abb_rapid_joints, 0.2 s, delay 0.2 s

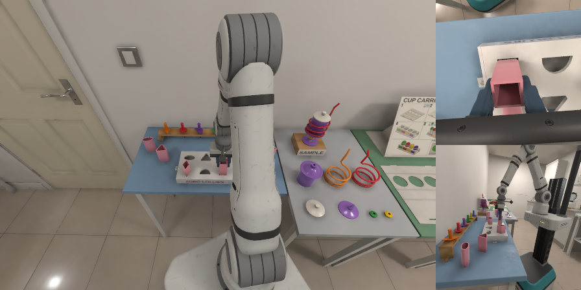R joints 17 28 129 0 23 9, 443 -115 95, 0 0 -100, 43 90 0, 33. Torso joints 518. Base. Head -25 48. Camera -4 117 768, 61 -28 -74, -42 -91 0
MoveAbsJ [16.7,27.8,129.1,-0.1,23.0,8.8], vmax, fine, tool0;
g_MoveTo 33.3;
Set_torso [517.7];
Set_base [0.0,0.0,0.0];
Set_head [-24.7,47.5];

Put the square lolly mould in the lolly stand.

MoveAbsJ [16.7,31.5,129.1,-0.1,19.4,8.8], vmax, fine, tool0;
g_MoveTo 24.2;
Set_base [-0.2,0.0,0.0];
Set_head [-24.5,47.5];
